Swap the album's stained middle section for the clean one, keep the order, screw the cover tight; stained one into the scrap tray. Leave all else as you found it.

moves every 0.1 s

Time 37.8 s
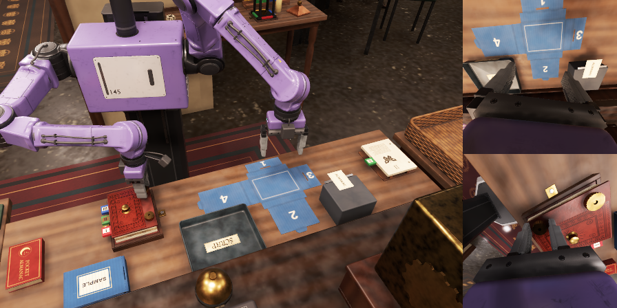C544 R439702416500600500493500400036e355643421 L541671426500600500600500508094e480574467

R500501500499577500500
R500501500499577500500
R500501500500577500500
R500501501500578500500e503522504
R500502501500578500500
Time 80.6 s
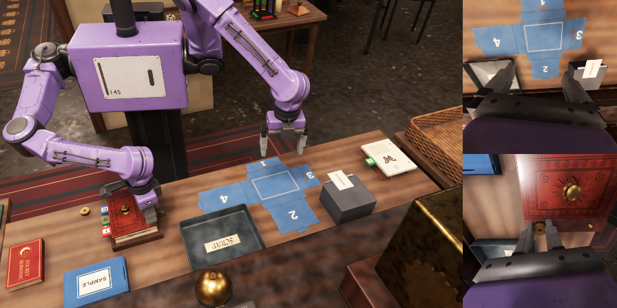C544 R447703393500600500450500587025e369653422 L541671426500600500600500508094e480574467

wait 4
R500501500500498500500
hold
hold
R500501500500498500500
hold
R500501500500497500500
hold
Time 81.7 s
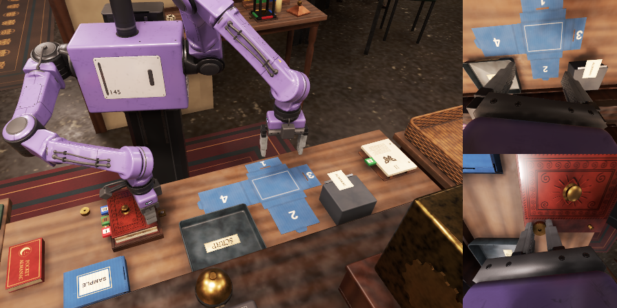C544 R447703393500600500448500586025e369653422 L541671426500600500600500508094e480574467

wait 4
R500501500500498500500
hold
hold
hold
R500501500500498500500
hold
hold
R500501500500498500500
hold
hold
R500501500500497500500
hold
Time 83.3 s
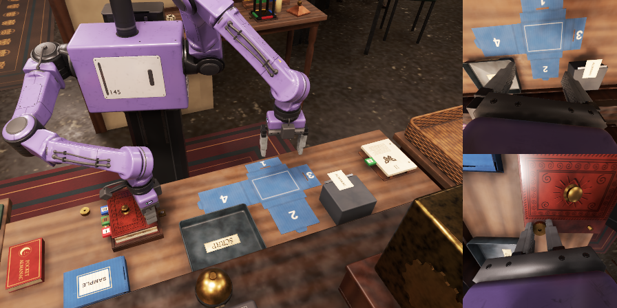C544 R447703393500600500447500585025e369652422 L541671426500600500600500508094e480574467

hold
hold
R500501500500483500500e500499500
R500501500500468500500
R500501500500455500500
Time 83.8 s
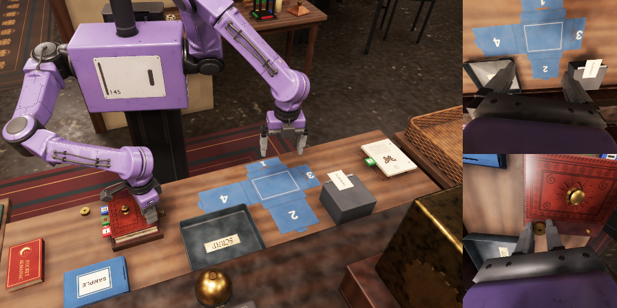C544 R447703393500600500436500577026e369652422 L541671426500600500600500508094e480574467

R500501499500453500500
R500501499500465499500
R500501499500479499500
hold
hold
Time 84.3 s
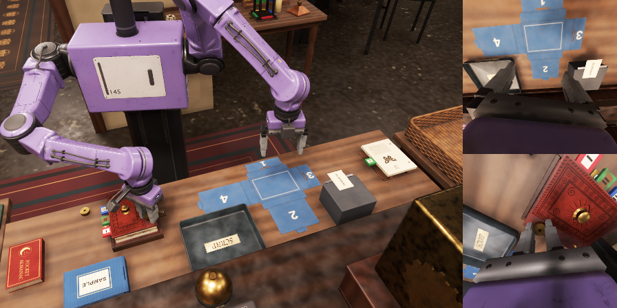C544 R447703393500600500411500545024e368650421 L541671426500600500600500508094e480574467

R500501500499497500500
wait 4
R500501500500498500500
hold
hold
R501501500500498500500
hold
hold
hold
R500501500500497500500
hold
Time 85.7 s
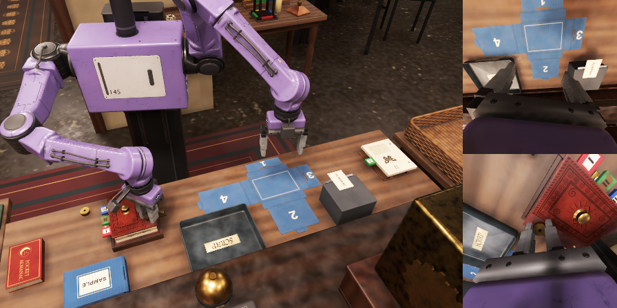C544 R447703393500600500409500542024e368650421 L541671426500600500600500508094e480574467

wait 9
R501501500500497500500
hold
hold
hold
hold
hold
hold
hold
hold
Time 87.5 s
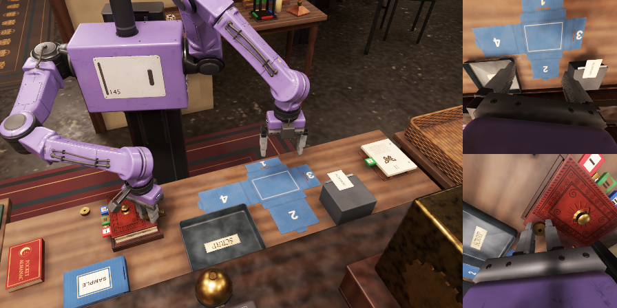C544 R447703393500600500409500540024e368650421 L540671426500600500600500508094e480574467

hold
hold
R500501500499497500500
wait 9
R501501500500497500500
hold
hold
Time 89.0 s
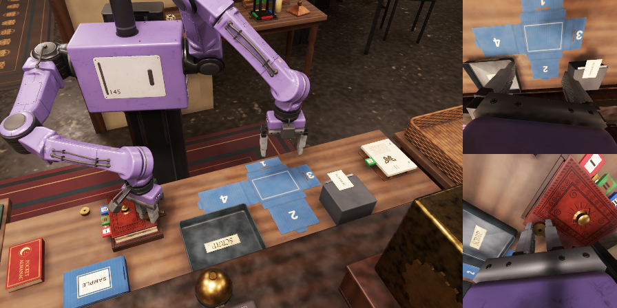C544 R447703393500600500408500539024e368649421 L540671426500600500600500508094e480574467

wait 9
R500501500500497499500
hold
hold
hold
hold
hold
hold
hold
R501501500500497500500
hold
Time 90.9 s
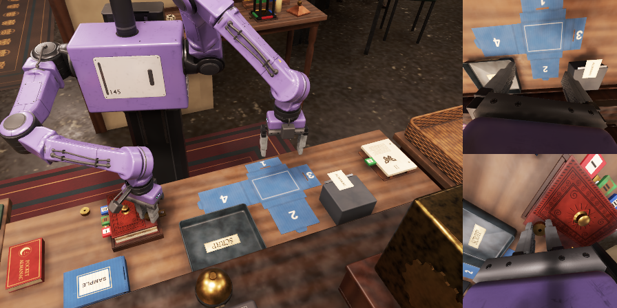C544 R447703393500600500407500537024e368649421 L540671426500600500600500508094e480574467

hold
hold
hold
hold
hold
hold
hold
R500501500500497500500
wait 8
R501501500500497499500
hold
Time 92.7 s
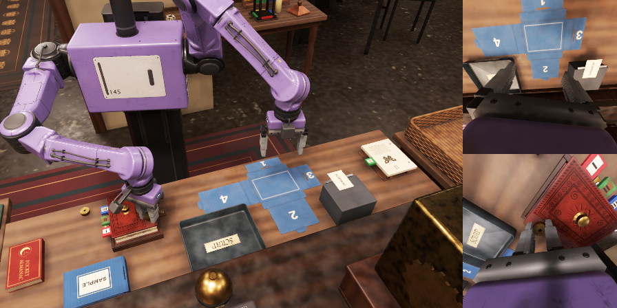C544 R447703393500600500406500535024e368649421 L540671426500600500600500508094e480574467

hold
hold
hold
hold
hold
hold
R500501500500497500500
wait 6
R500501500500497500500
hold
hold
hold
hold
hold
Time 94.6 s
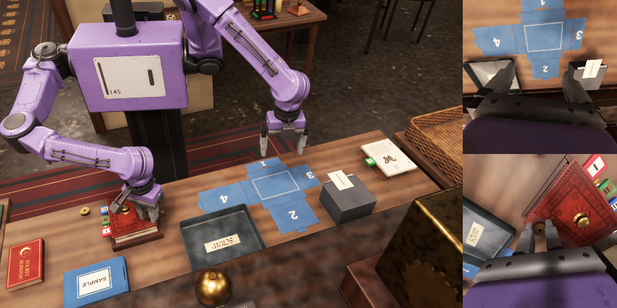C544 R447703393500600500406500534024e368649421 L541671426500600500600500508094e480574467

hold
hold
R500501500500497500500
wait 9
R500501500500497500500
hold
hold
hold
hold
hold
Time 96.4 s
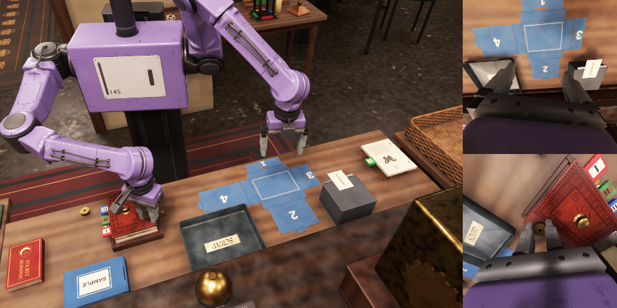C544 R447703393500600500405500532024e368649421 L541671426500600500600500508094e480574467

hold
hold
hold
hold
R500501500500497500500
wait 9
R500501500500497500500
hold
hold
hold
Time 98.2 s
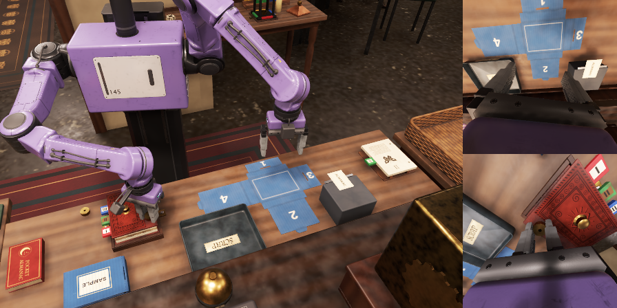C544 R447703393500600500404500530024e368649421 L541671426500600500600500508094e480574467

hold
hold
hold
hold
hold
hold
R500501500499497500500
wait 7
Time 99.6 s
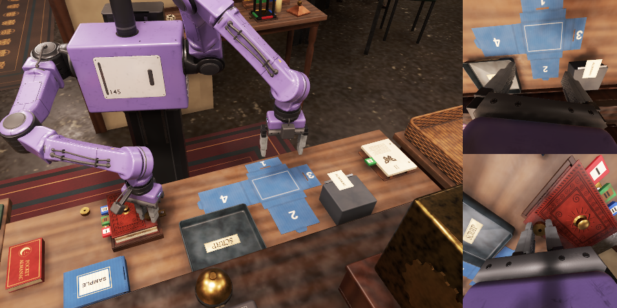C544 R447703393500600500404500528024e368649421 L541671426500600500600500508094e480574467

R500501500500497500500
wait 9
R500501500500497500500
hold
hold
hold
hold
hold
hold
hold
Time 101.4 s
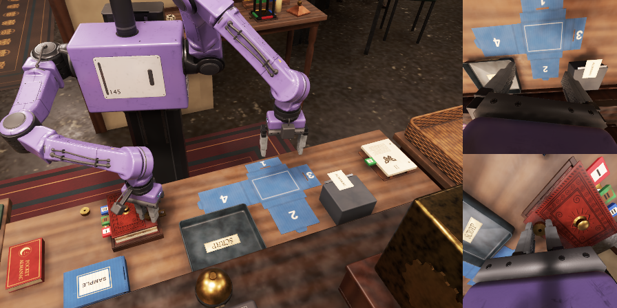C544 R447703393500600500404500526024e368649421 L541671426500600500600500508094e480574467

hold
R500501500500497500500
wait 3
R500501500500478500500
R500501500500458500500
R500501500500442500500
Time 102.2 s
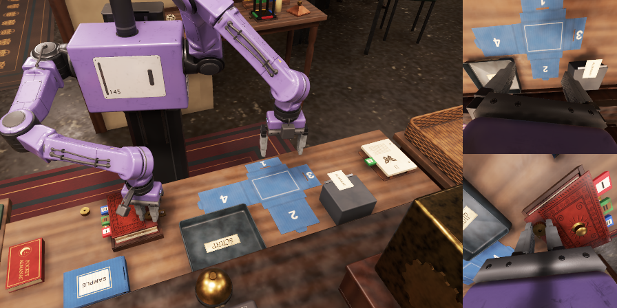C544 R447703392500600500400500502026e368647421 L541671426500600500600500508094e480574467

R500501501500439500500
R500501500500454500500
R500501500500472500500
hold
R500501500500495500500
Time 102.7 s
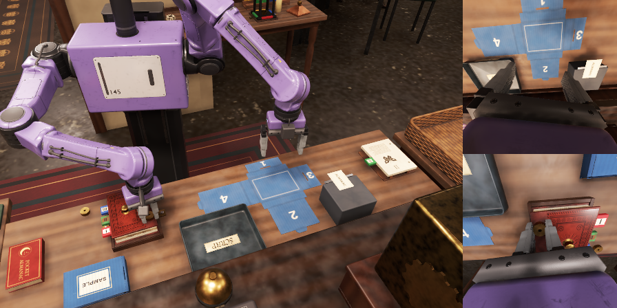C544 R447703393500600500410500456024e368644420 L541671426500600500600500508094e480574467

R500501500500497500500
hold
R500501500500497500500
hold
R500501501500496500500
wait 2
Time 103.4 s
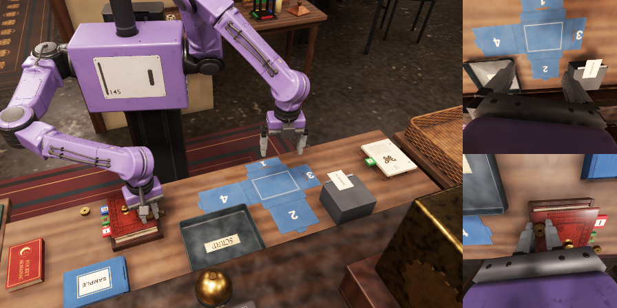C544 R447703393500600500411500454024e368644420 L541671426500600500600500508094e480574467

hold
R500501500500497500500
R500501500500496500500
hold
hold
R500500500500496500500
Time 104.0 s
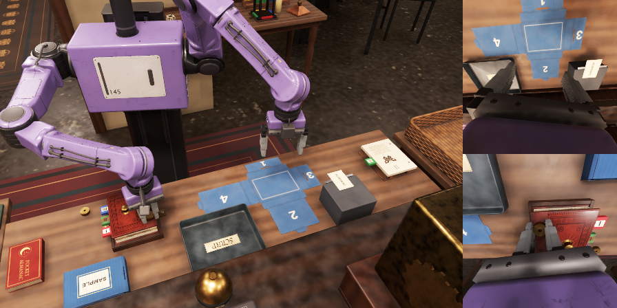C544 R447703393500600500412500453024e368644420 L541671426500600500600500508094e480574467

hold
hold
R500501501500496500500
hold
hold
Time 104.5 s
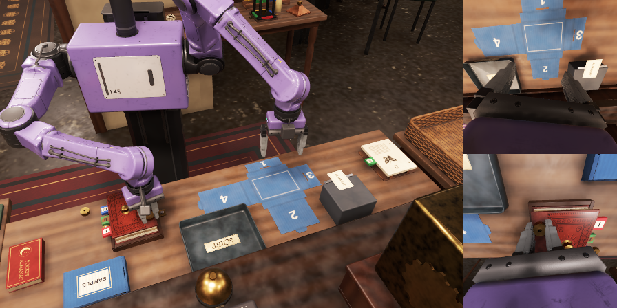C544 R447703393500600500413500451024e368644420 L541671426500600500600500508094e480574467

R500501501500496500500
hold
hold
R500500500500496500500
hold
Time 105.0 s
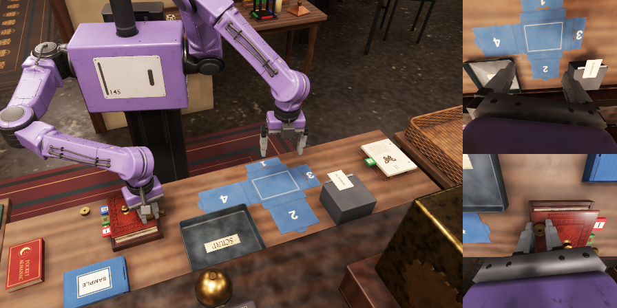C544 R447703393500600500413500450024e368644420 L541671426500600500600500508094e480574467

hold
R500501500500496500500
hold
hold
R500501500500496500500
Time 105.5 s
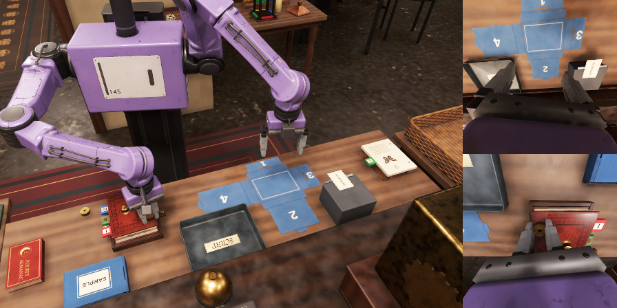C544 R447703393500600500414500448024e368643420 L541671426500600500600500508094e480574467

hold
hold
hold
R500500501500496500500
hold
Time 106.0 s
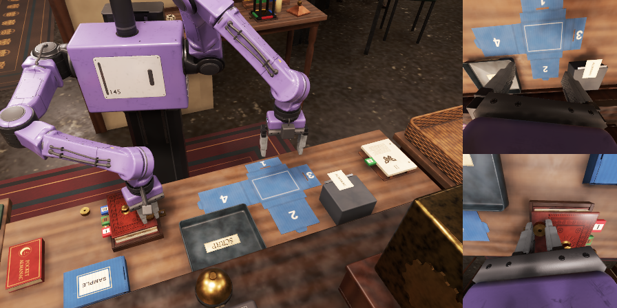C544 R447703393500600500415500447024e368643420 L541671426500600500600500508094e480574467

hold
hold
R500501500500497500500
hold
R500501500500496500500
hold
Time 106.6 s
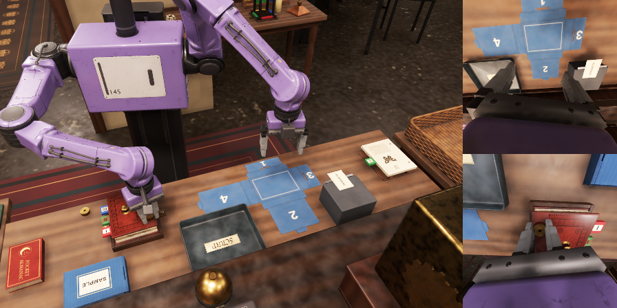C544 R447703393500600500416500445024e368643420 L541671426500600500600500508094e480574467

hold
R500500500500496500500
hold
hold
R500501501500497499500
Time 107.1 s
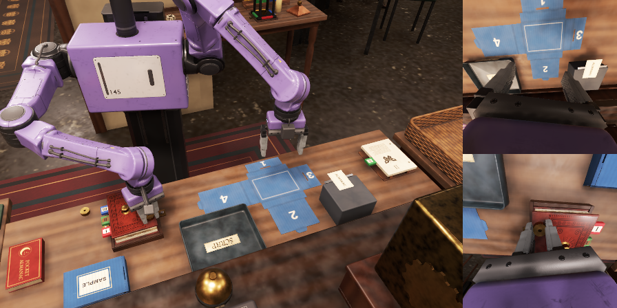C544 R447703392500600500417500444024e368643420 L541671426500600500600500508094e480574467

hold
R500501501500497500500
R500501501500497500500
R500501501500496500500
hold
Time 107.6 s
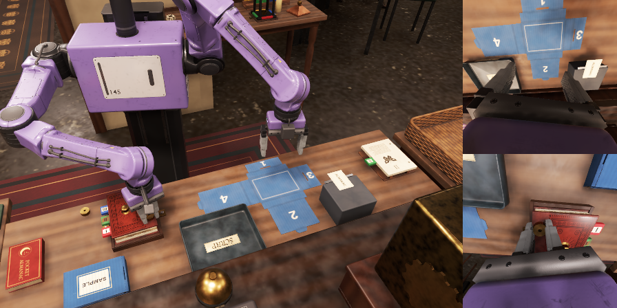C544 R447703393500600500418500442024e368643420 L541671426500600500600500508094e480574467

hold
R500501500500497500500
hold
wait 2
R500500500500479500500
R500500500500461500500
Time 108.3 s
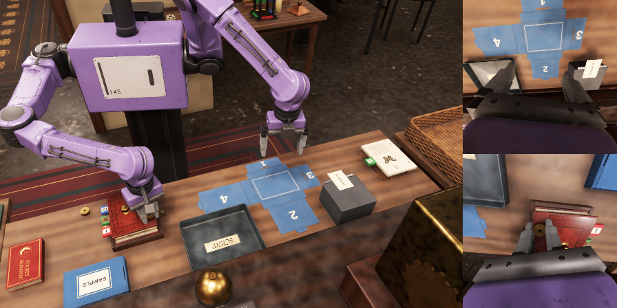C544 R447703393500600500421500439025e368643420 L541671426500600500600500508094e480574467

R500500501500446500500
R500500500500444500500e499491500
R499501501500457500500
R499501500500474500500
hold
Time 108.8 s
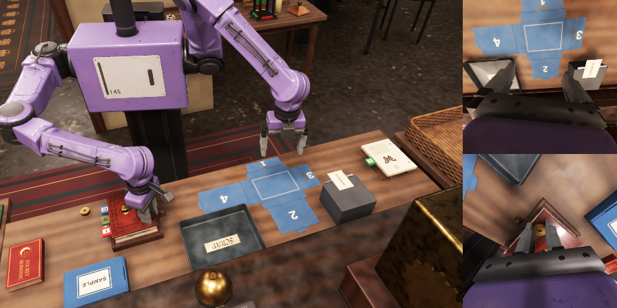C544 R447703393500600500471500404024e368640420 L541671426500600500600500508094e480574467

R500501500500495500500
hold
R500501500500497500500
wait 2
R500501500500497500500
hold
R500501500500496500500
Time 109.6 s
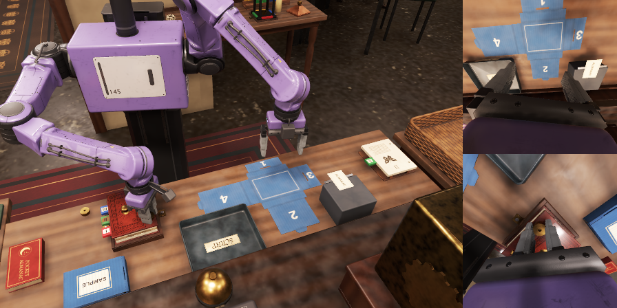C544 R447703393500600500474500403024e368640420 L541671426500600500600500508094e480574467

hold
R500501500500496500500
hold
hold
R500501500500496500500
hold
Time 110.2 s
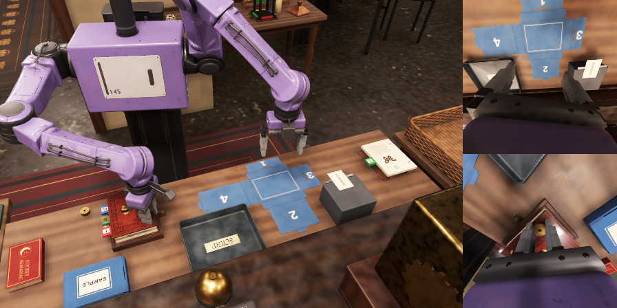C544 R447703393500600500476500403024e368640420 L541671426500600500600500508094e480574467

hold
R500501500500496500500
hold
R500501500500496500500
hold
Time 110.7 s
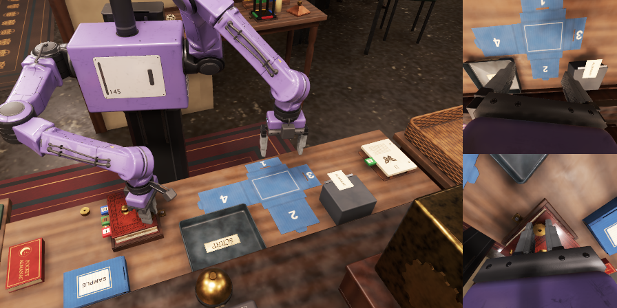C544 R447703393500600500478500403024e368640420 L541671426500600500600500508094e480574467

R500501500500496500500
hold
R500501500500496500500
hold
R499501500500496500500
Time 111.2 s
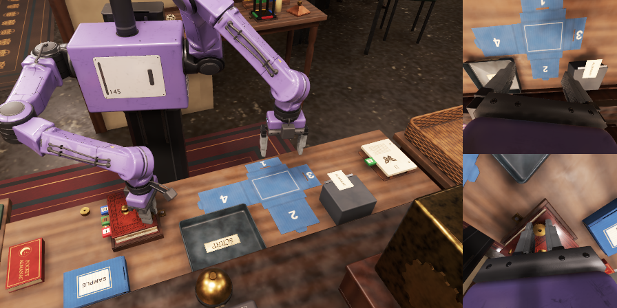C544 R448703393500600500479500402024e368640420 L541671426500600500600500508094e480574467

hold
hold
R500501500500496500500
hold
hold
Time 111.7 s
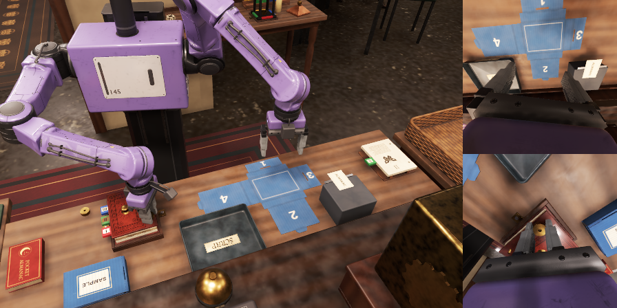C544 R448703393500600500481500402024e368640420 L541671426500600500600500508094e480574467

R500501500500496500500
hold
hold
R499501500500497500500
hold
R499501500500496500500
